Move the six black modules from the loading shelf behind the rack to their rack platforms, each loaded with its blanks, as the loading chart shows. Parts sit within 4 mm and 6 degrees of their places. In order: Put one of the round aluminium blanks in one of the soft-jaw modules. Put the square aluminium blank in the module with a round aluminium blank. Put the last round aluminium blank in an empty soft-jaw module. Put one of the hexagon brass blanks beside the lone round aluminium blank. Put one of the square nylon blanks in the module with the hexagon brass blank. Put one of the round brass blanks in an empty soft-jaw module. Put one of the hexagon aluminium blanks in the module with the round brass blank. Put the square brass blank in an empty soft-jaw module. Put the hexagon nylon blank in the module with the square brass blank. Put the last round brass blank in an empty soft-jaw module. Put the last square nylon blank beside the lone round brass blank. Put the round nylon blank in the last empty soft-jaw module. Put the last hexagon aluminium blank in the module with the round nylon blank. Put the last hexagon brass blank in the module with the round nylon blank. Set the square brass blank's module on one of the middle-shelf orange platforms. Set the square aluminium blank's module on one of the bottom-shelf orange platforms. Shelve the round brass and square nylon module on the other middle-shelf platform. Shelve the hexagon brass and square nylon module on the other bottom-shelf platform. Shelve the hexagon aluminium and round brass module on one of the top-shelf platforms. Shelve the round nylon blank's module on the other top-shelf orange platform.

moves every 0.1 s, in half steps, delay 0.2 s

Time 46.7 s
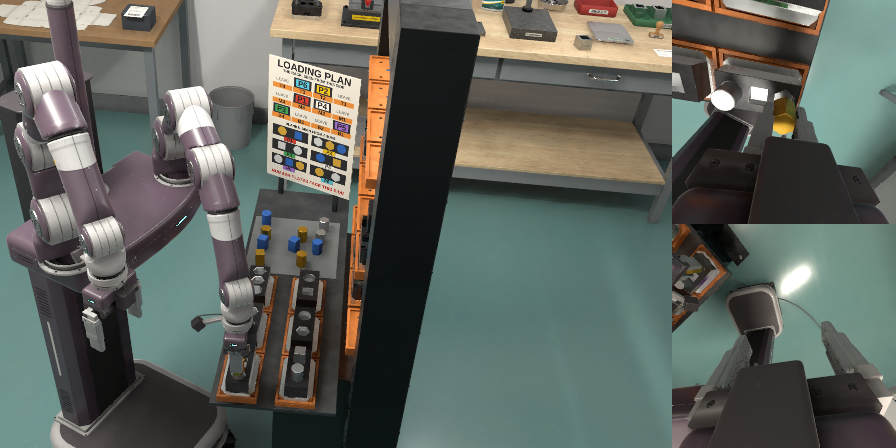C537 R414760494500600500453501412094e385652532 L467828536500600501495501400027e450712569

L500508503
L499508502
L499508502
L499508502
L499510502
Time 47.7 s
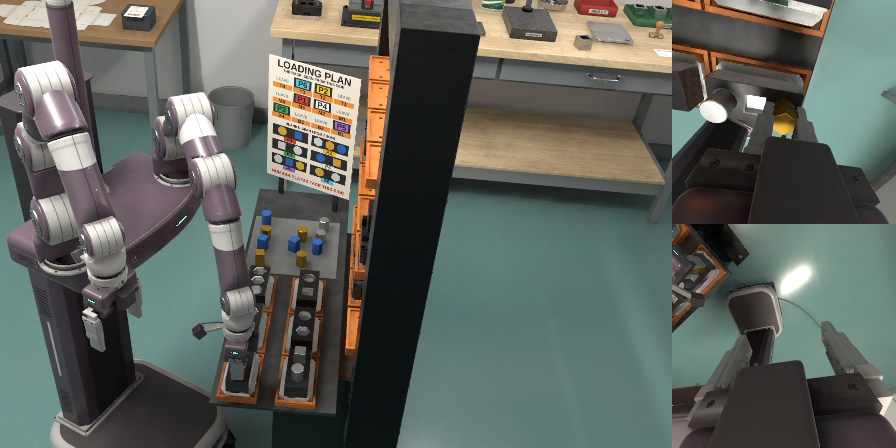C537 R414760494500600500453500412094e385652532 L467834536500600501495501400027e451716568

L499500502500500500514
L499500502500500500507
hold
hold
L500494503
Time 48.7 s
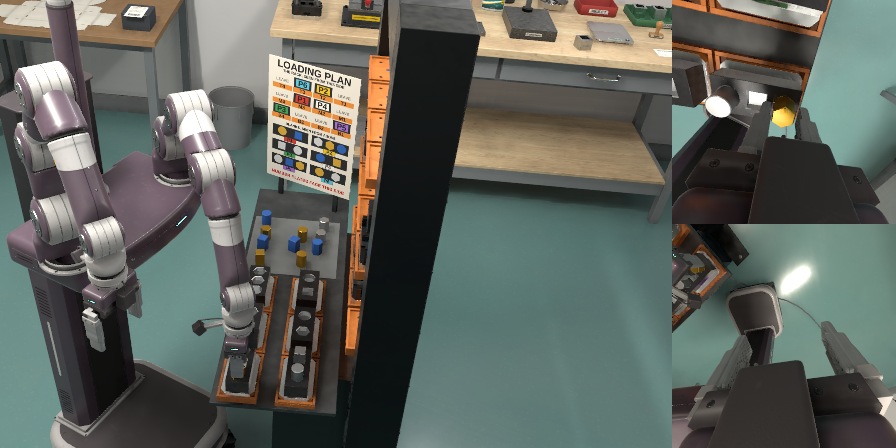C537 R414761493500600501453501412094e385652532 L467827536500600501495501400034e450709570

L520480602502510501500
L524498625500512500500
L526504636500514500500
L526506639501514498500
L526506639503514500503
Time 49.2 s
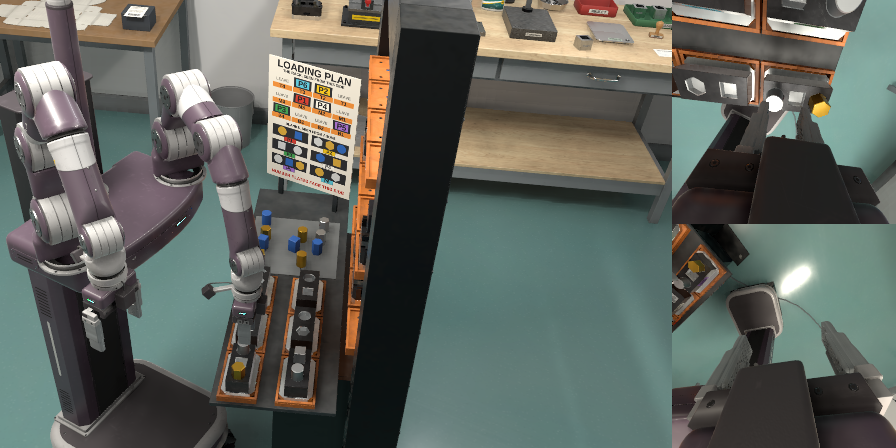C537 R414760494500600501453501412094e385652532 L471818555499600500489500401038e453698580

L526506639503514500500
Re500498500 L528506641503514500495e532498583
L526508639503514500500
L525508641503514500500
L525506641502512497500
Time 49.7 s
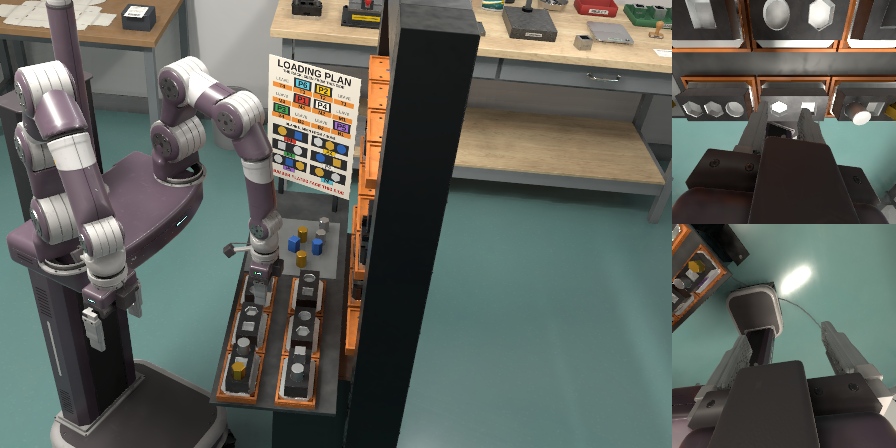C537 R414760494500600501453501412094e385652532 L479820594499600499475499403036e464695605

L525506641504512498500
Re500498500 L526506639503514500500e514510599
L526506639503516500500
L525504641504514498500
L523506640504514498500
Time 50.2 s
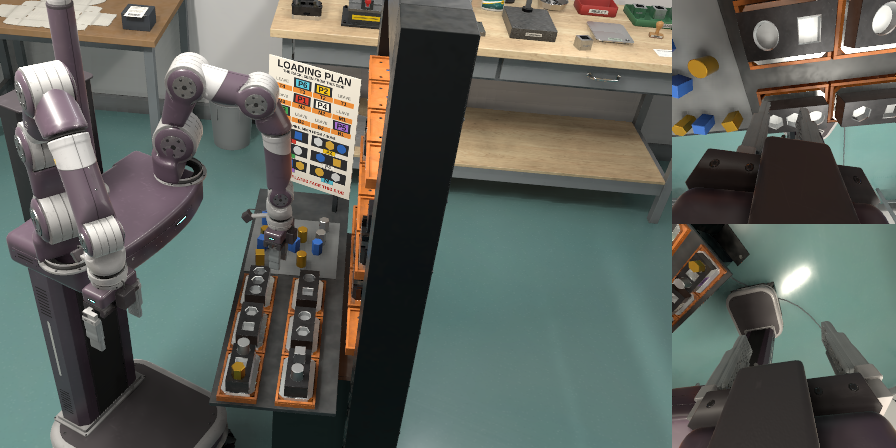C537 R414760494500600500453501412094e385652532 L486822629499600498463498407036e470697632

L525506641504514501500
L522510634504514501500
L518528610504510501500
L513544578503506500500
L508552542503504500500
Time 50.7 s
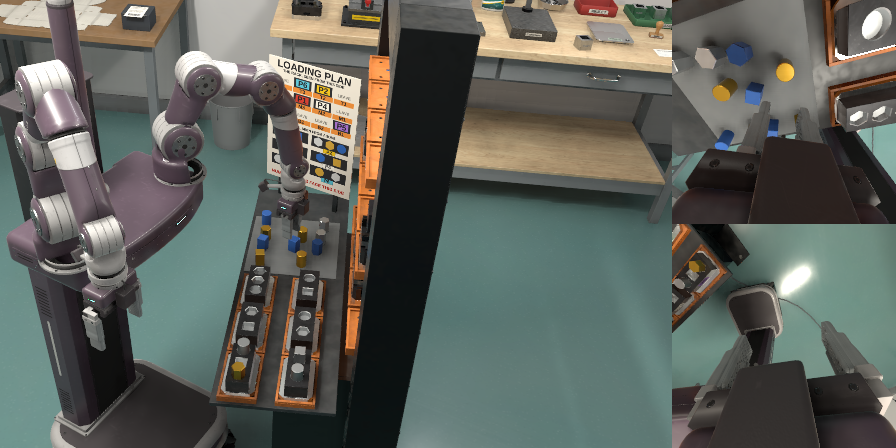C537 R414760494500600500453501412094e385652532 L492824661499600498452498412036e471701651

L502548514
L498528503
hold
hold
L500498500
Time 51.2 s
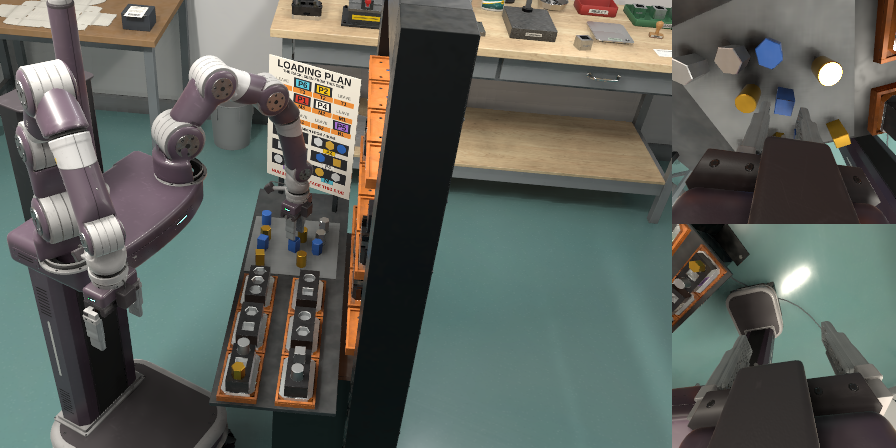C537 R414760494500600500453500412094e385652532 L494836672499600499449499414036e473713658

L500502500
L498520499
L498536499
L500544497
L498538499501500498500
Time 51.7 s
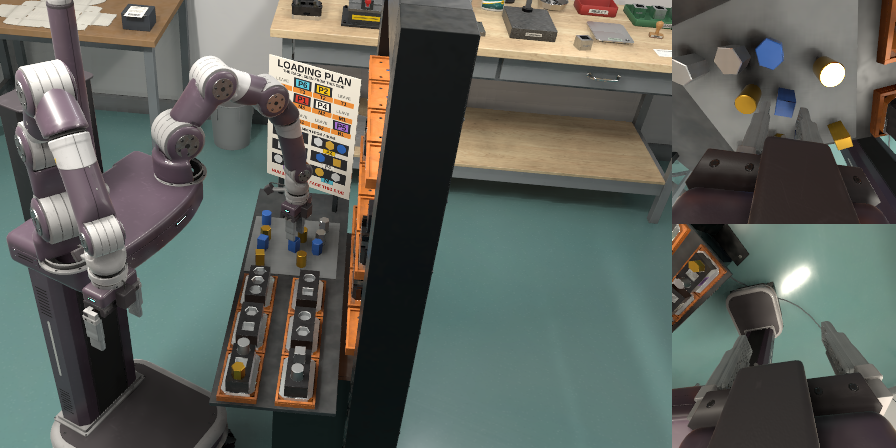C537 R414760494500600500453500412094e385652532 L494839672499600500449499414036e474717659

L498520499
L500502500501500498464
hold
hold
hold
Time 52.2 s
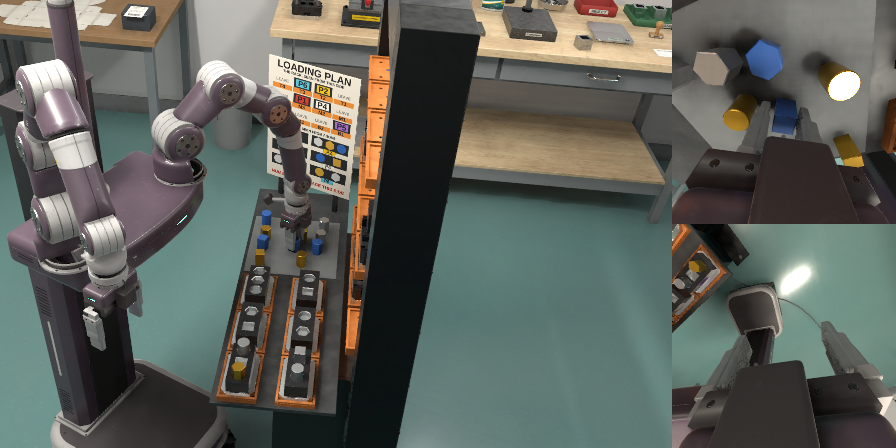C537 R414760494500600500453500412094e385652532 L494845671500600500450500414025e475721659

L498492499
L498472499
L498450499
L498428499
L498414496499502502500
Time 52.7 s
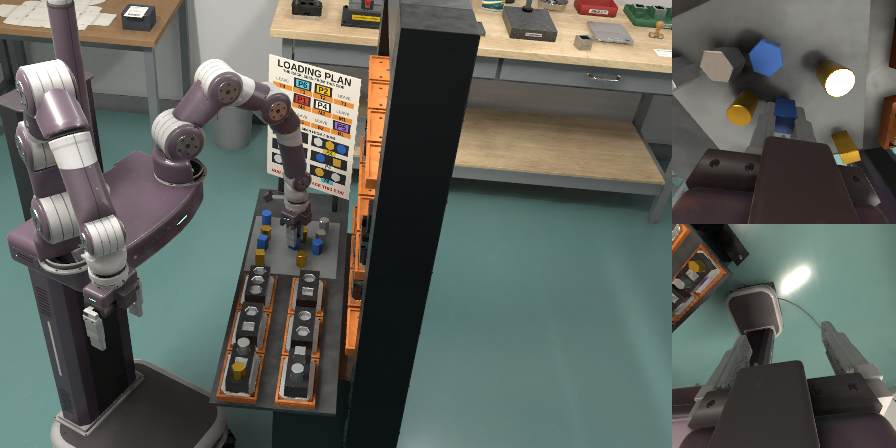C537 R414760494500600500453500412094e385652532 L494841671500600500450500414025e474719659

L497410488499504502500
L492420471499508502500
L486448433500516500500
L477474399499524502500
L473490378499530502500
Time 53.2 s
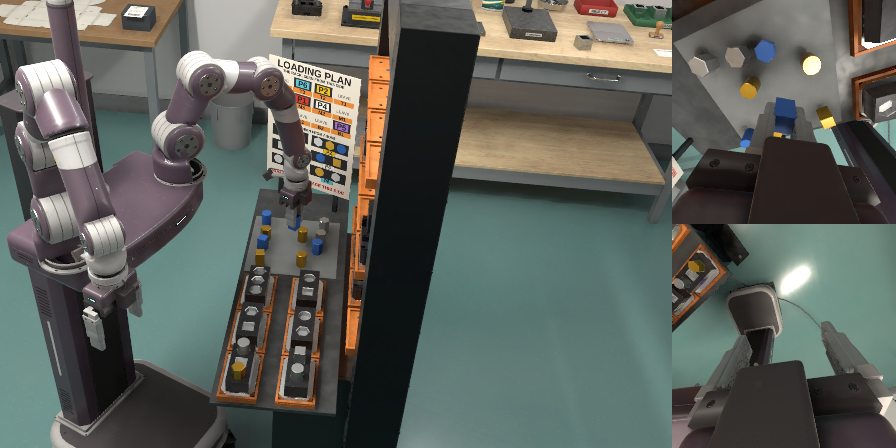C537 R414760494500600500453500412094e386652532 L492820664500600501444501417025e469698651

L472496369497532500500
L472498364497532500500
L472496364497532500500
L470496365497532500500e487494406
L469498364497532500500e482498405
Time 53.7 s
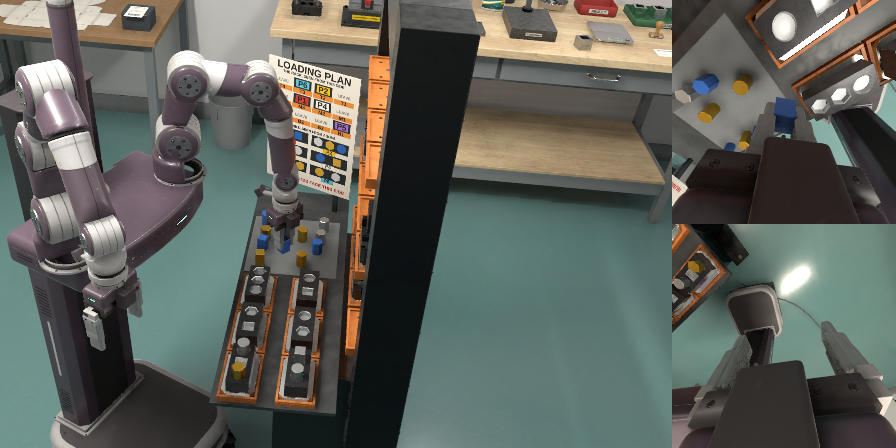C537 R414760494500600500453500412094e386652532 L485818631500600501423501436025e469693629

L470498365497532500500e480498406
L470496365497534500500e478500407
Re500498500 L469498364496534502500e473502411
L467498363496532502500
L469496364496532502500
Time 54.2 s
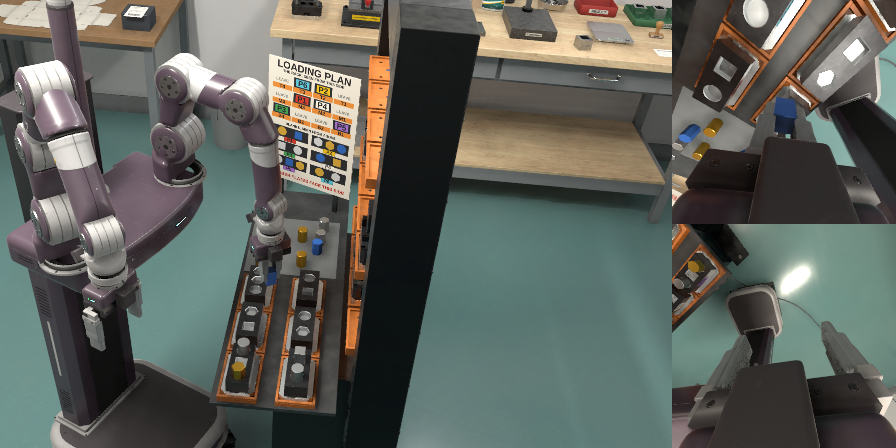C537 R414760494500600500453500412094e385652532 L478818597500600502408501462025e462693604

L468496366496532502500
L468496366496532502500
L469496370498532503500
L472498377498532503500
L475504392497526500500
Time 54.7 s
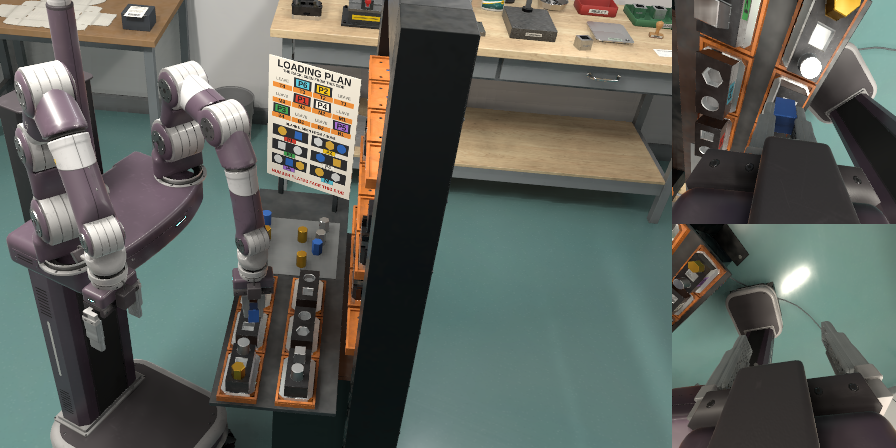C537 R414760494500600500453500412094e385652532 L472817566501600502401501487025e455695587

L484522427497518500500
L489538461497510500500
L495546484
L498544496
L499526502
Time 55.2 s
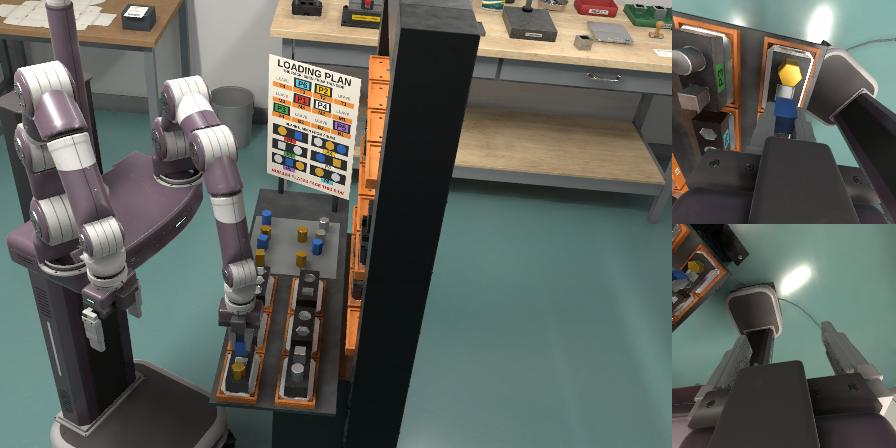C537 R414760494500600500453500412094e385652532 L467823545500600501400500504025e451703574

hold
hold
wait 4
L500498503
hold
hold
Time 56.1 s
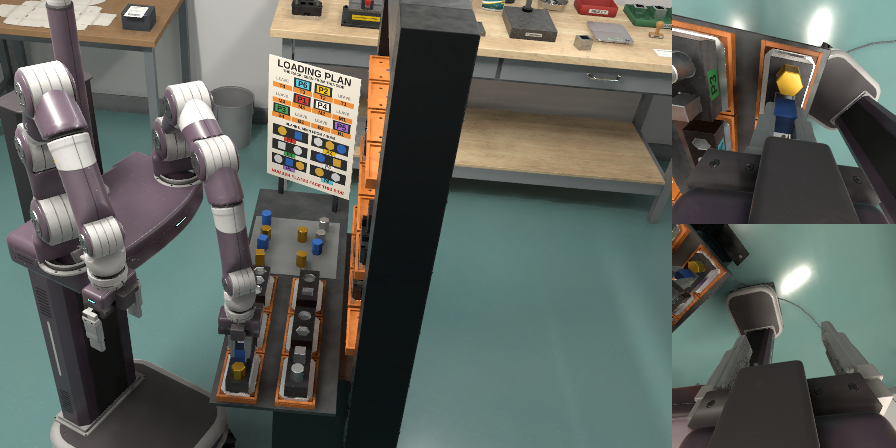C537 R414760494500600500453500412094e385652532 L467828545500600501400500504025e452708572

hold
L499502502
L499506502
L499510502500502500500
L499510502
L499510502
L499510502
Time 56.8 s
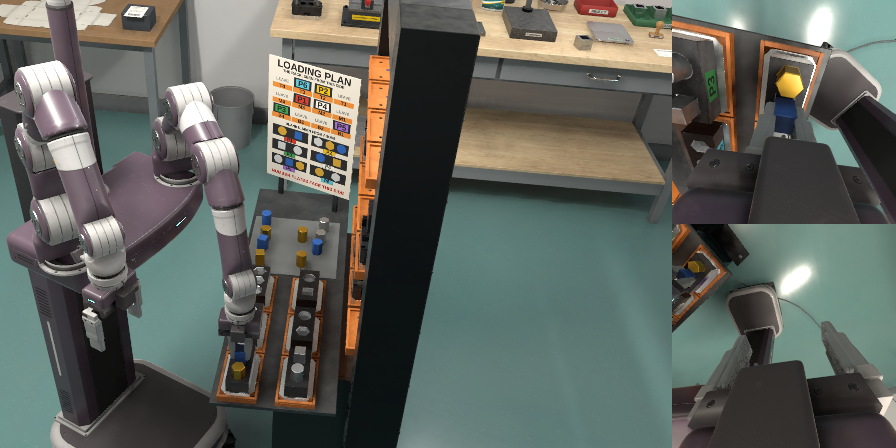C537 R414760494500600500453500412094e385652532 L467830545500600501400500505025e452709572

L499510502
L499510502
L499508502
L499508502
L500508503
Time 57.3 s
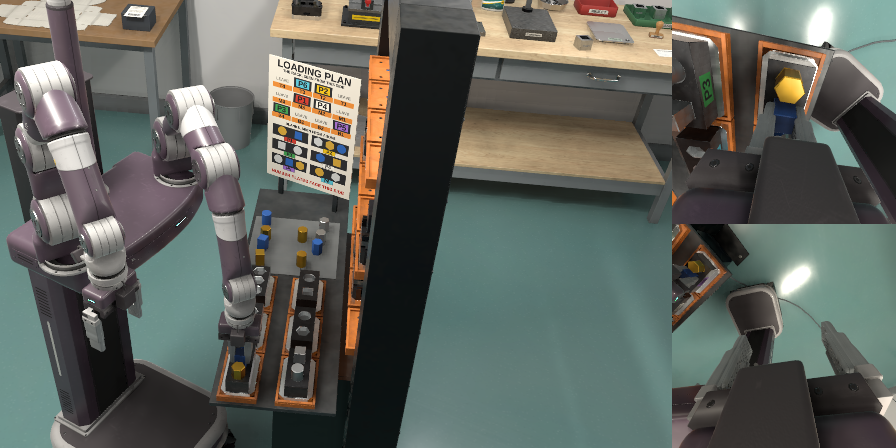C537 R414760494500600500453500412094e385652532 L467833545500600501400500505025e452712571

hold
hold
L499500502500500500515
L499500502500500500508
hold
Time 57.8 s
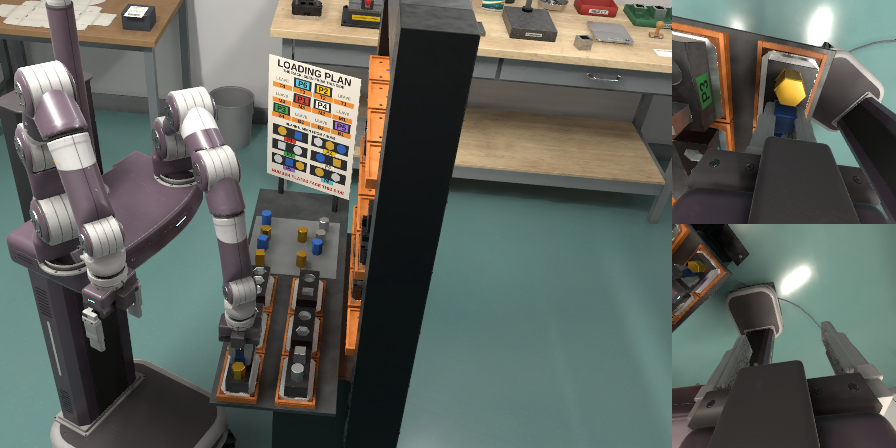C537 R414760494500600500453500412094e385652532 L467834545500600501400500505025e453713571

hold
L499496502
L499476502
L501454506
L504444524500496500500
L509446550502492501507
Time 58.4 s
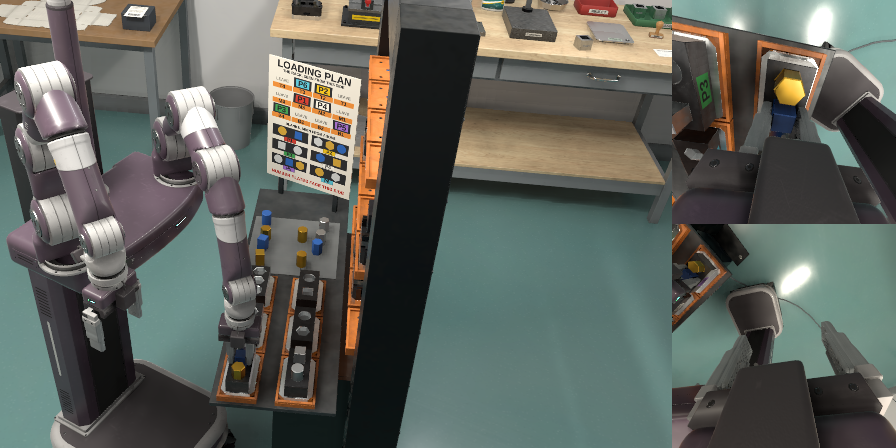C537 R414760494500600500453501412094e385652532 L467831545500600501400500505033e452709572

L519464586502488501500
L527486615502484501500
L531500630502482501500e534480570
L531502636500480500500e534488577
L530502637501480498500
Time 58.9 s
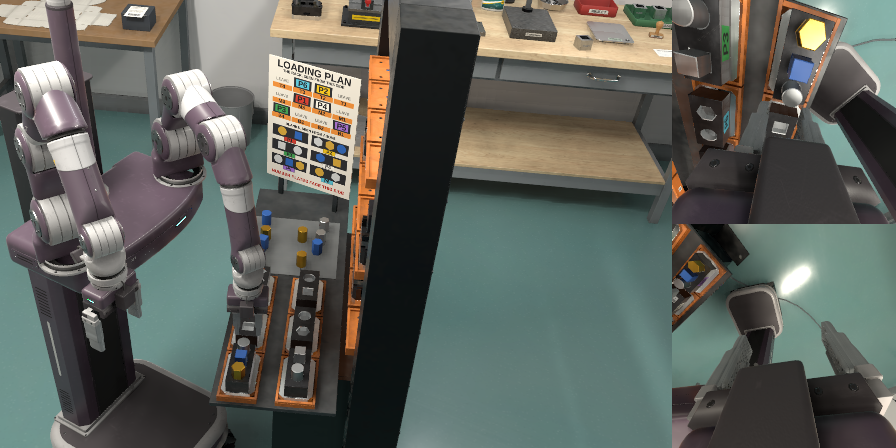C537 R414760494500600501453501412094e385652532 L471822561499600501400499497040e456699582

L530502637503480500500
L531502636503482500500
L531502636501480498500
L528502636503480500500
L530502637503480500500
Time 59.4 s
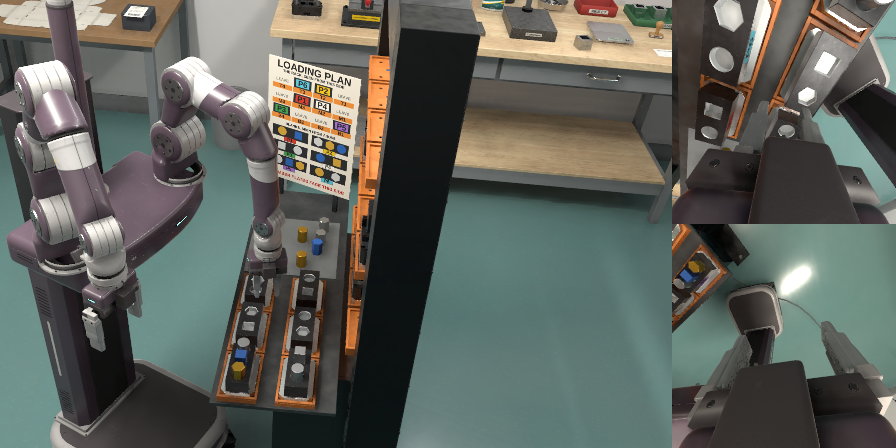C537 R414760494500600501453501412094e385652532 L480822600499600500402499478040e468697608

L532502639503480500500
L530500637503480500500
L530500637503480500500
Re500498500 L530500637504482498500e493514591
L530502637504482498500e489518585
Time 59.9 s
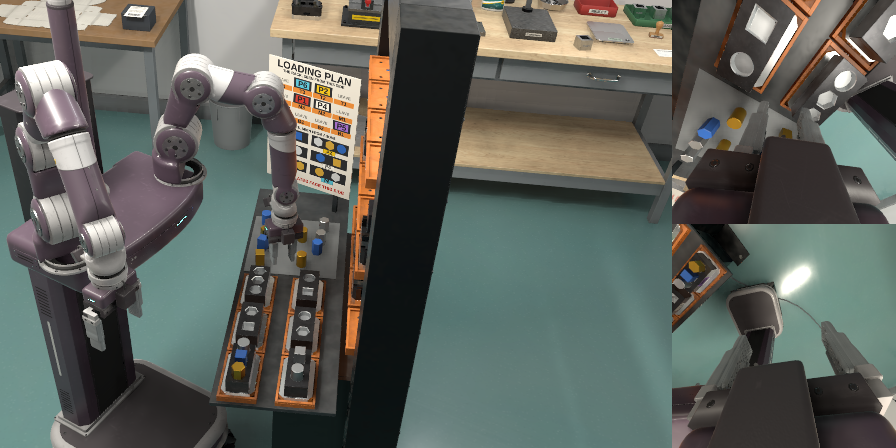C537 R414760494500600501453501412094e385652532 L488823634499600499408498461040e474698635

L528500636503480500500
L528500636504480501500
L529502632504480501500
L524522610503484500500
L516540581503488500500
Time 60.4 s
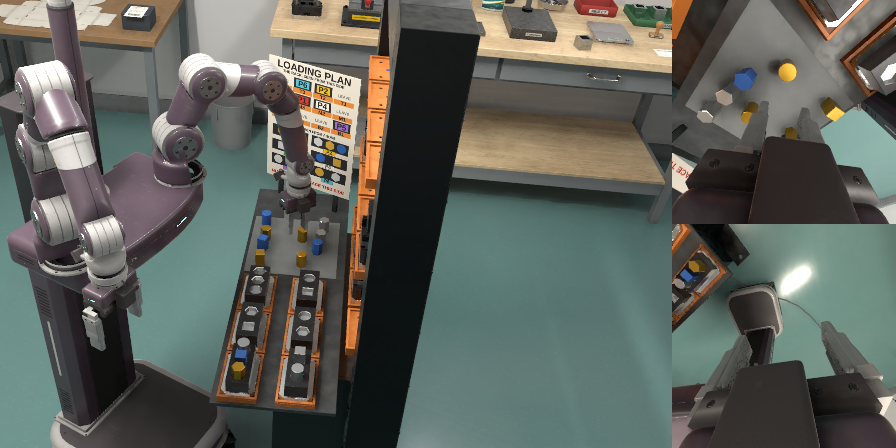C537 R414760494500600500453501412094e385652532 L497824669499600499416499446040e472703657

L508550545
L504550518
L499532504
hold
hold
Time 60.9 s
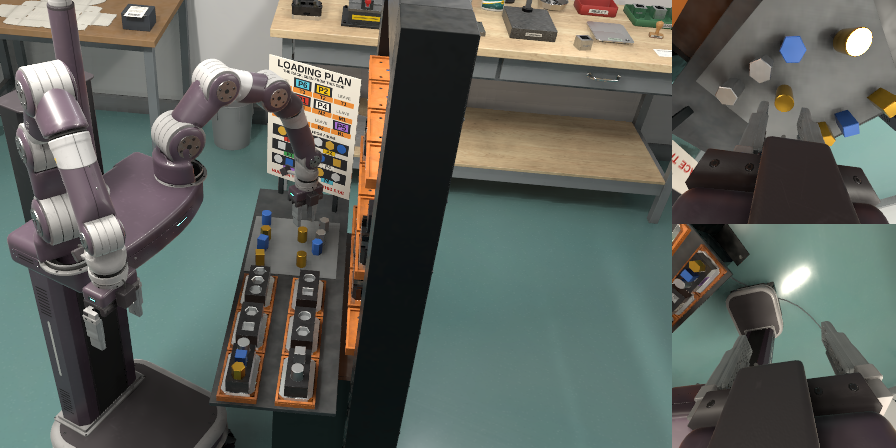C537 R414760494500600500453500412094e385652532 L500834684499600499420499440040e474715664

hold
hold
hold
L500498497
hold
hold
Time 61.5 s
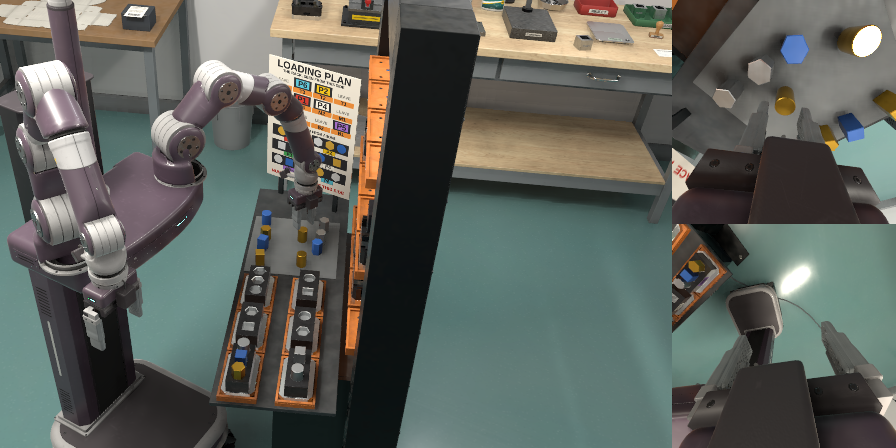C537 R414760494500600500453500412094e385652532 L500835684499600500420499440040e474716664

hold
L497520498
L496540499
L497546500
L498540499
L498522499
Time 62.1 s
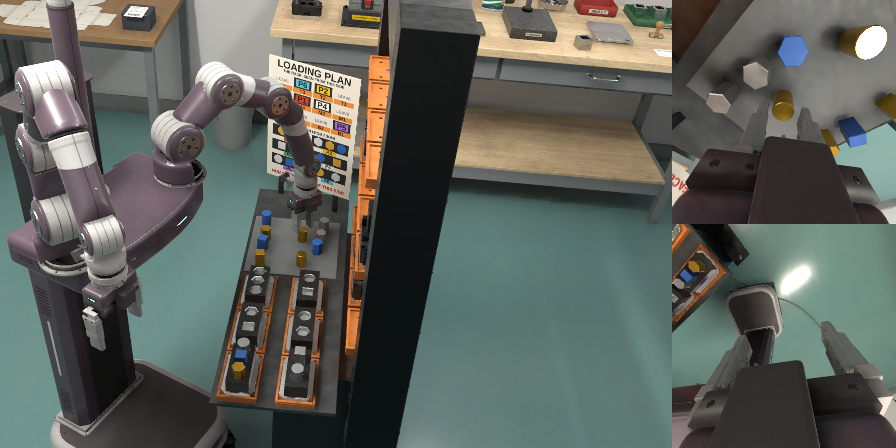C537 R414760494500600500453500412094e385652532 L499841683499600500420499440040e475722665

L498504499500500500460
hold
hold
hold
L498492499
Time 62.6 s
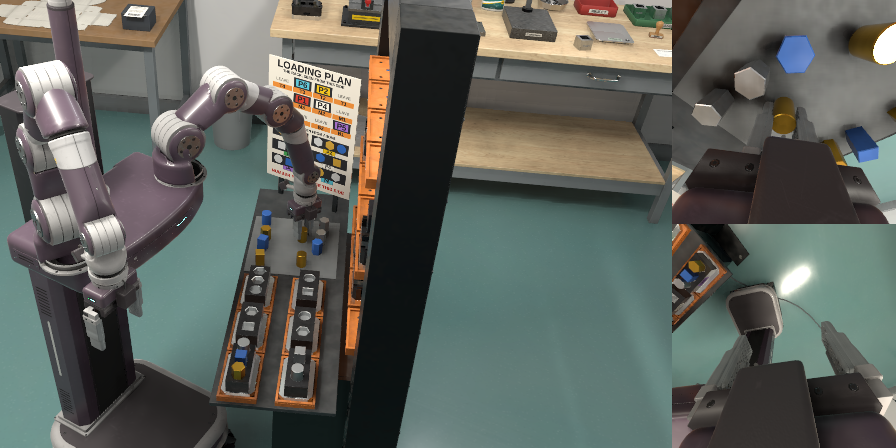C537 R414760494500600500453500412094e385652532 L499845683499600500420499440029e476725665

L498474499
L498452499
L499430494500498500500
L499418484500496500500
L500432457500492500500
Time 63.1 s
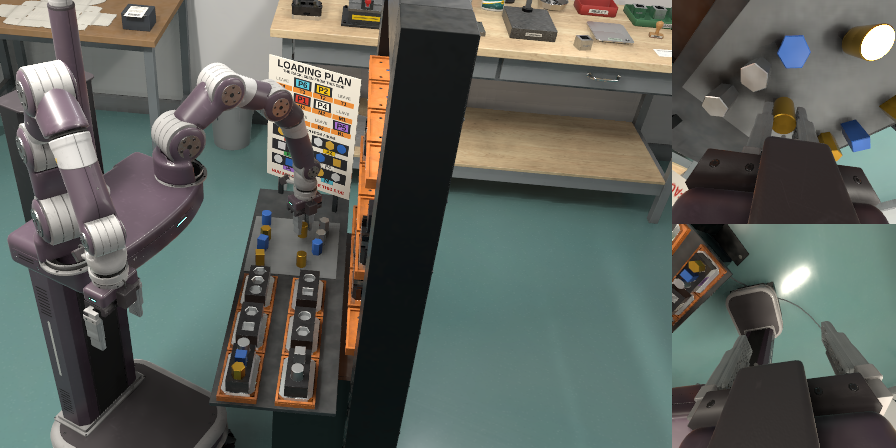C537 R414760494500600500453500412094e385652532 L499837683499600500421499439029e475717664

L503456424500486500500
L505478395498478499500
L506490375498474499500
L504496368497474500500
Re500498500 L505496367497474500500e511494415
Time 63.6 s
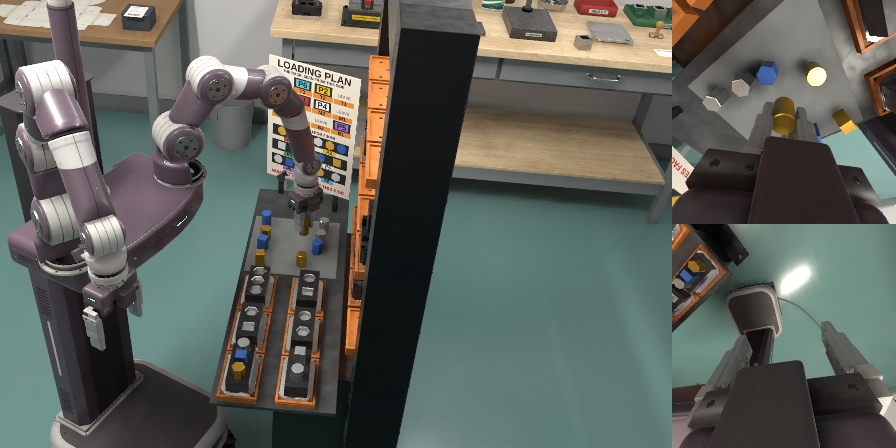C537 R414760494500600500453500412094e385652532 L501827662500600501431501428029e476704650

L506496368498472499500
L505496367498472499500
L505498367497472500500
L505498367496474499500
L505496367496474499500
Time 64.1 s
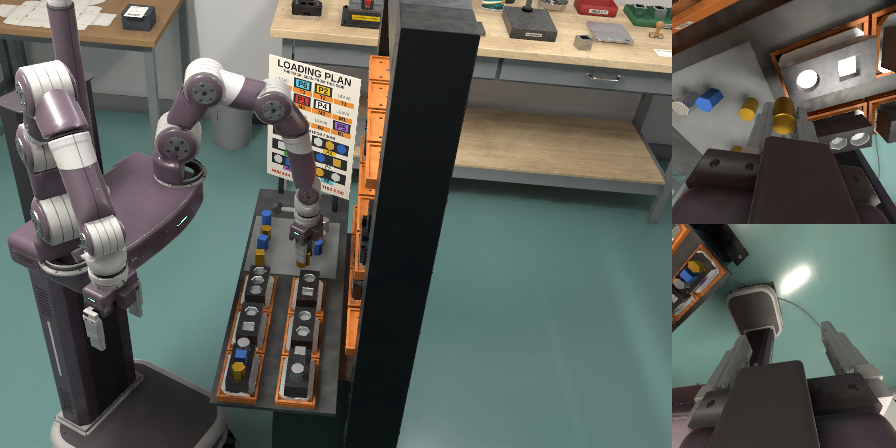C537 R414760494500600500453500412094e385652532 L502826628499600502451501413029e478703627

L504496368497474500500
L504496374497474500500
L506496381496476499500
L502502410497482500500
L500508442497488500500
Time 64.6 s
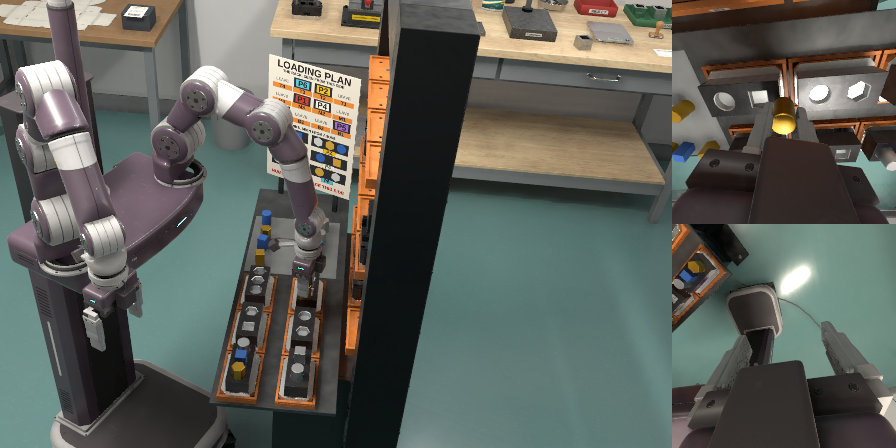C537 R414760494500600500453500412094e385652532 L504826595500600501473501404029e477705605

L501504473498494499500
L502500491498498499500
hold
hold
hold
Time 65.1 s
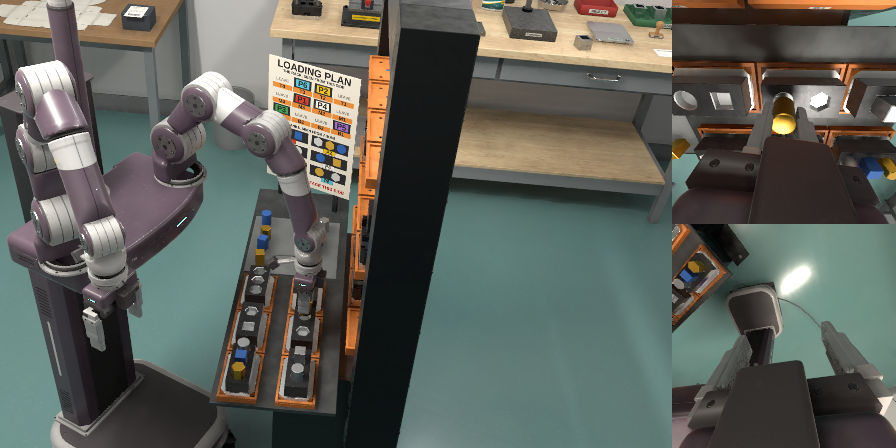C537 R414760494500600500453500412094e385652532 L504828587499600500478500402029e477707600

L497500500
L496506502
L496508502
L499508502
L500508500
L499508502
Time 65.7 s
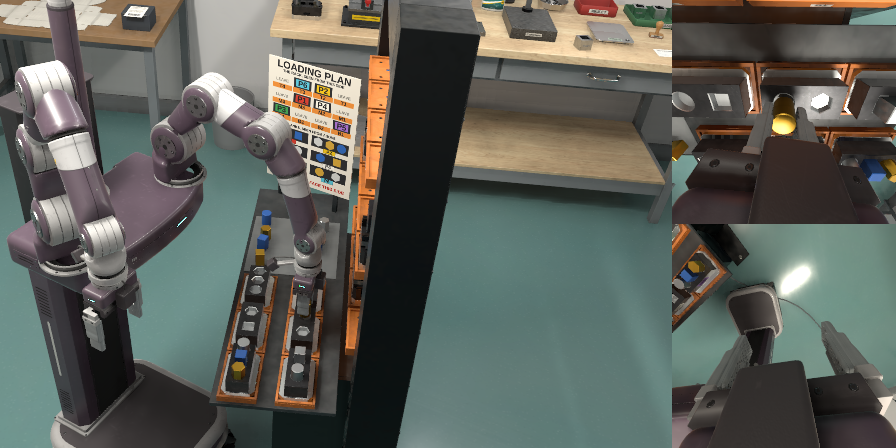C537 R414760494500600500453500412094e385652532 L504829587499600500478500402029e477708600

L497508500
L499508502
L499508502
L499508502
L498506499
